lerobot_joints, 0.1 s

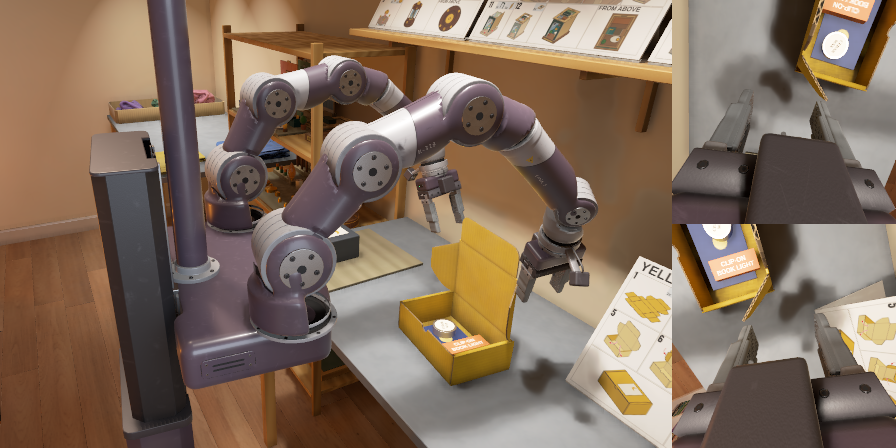R joints 5 37 17 79 29 42 -111, 565 -159 236, 17 31 -93, 98 -11 14, 64. L joints 7 28 39 60 28 48 -110, 568 169 238, 17 -33 -93, -98 -11 -14, 64. Torso joints 792. Base. Camera -136 -837 756, 35 85 -40, 93 -37 2
{"right_j1.pos": 4.9, "right_j2.pos": 37.2, "right_j3.pos": 17.2, "right_j4.pos": 78.8, "right_j5.pos": 29.2, "right_j6.pos": 41.8, "right_j7.pos": -111.4, "right_grip.pos": 68, "left_j1.pos": 6.6, "left_j2.pos": 28.1, "left_j3.pos": 39.3, "left_j4.pos": 60.2, "left_j5.pos": 28.1, "left_j6.pos": 47.8, "left_j7.pos": -110.2, "left_grip.pos": 69, "t1.pos": 792.1, "forward.pos": 0.0, "left.pos": 0.0, "turn_left.pos": 0.0}

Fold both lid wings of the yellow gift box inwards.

{"right_j1.pos": 4.7, "right_j2.pos": 42.7, "right_j3.pos": 14.8, "right_j4.pos": 73.2, "right_j5.pos": 27.7, "right_j6.pos": 46.5, "right_j7.pos": -108.3, "right_grip.pos": 68, "left_j1.pos": 6.3, "left_j2.pos": 33.5, "left_j3.pos": 36.2, "left_j4.pos": 56.3, "left_j5.pos": 26.3, "left_j6.pos": 51.1, "left_j7.pos": -107.4, "left_grip.pos": 69, "t1.pos": 791.9, "forward.pos": 0.0, "left.pos": 0.0, "turn_left.pos": 0.0}
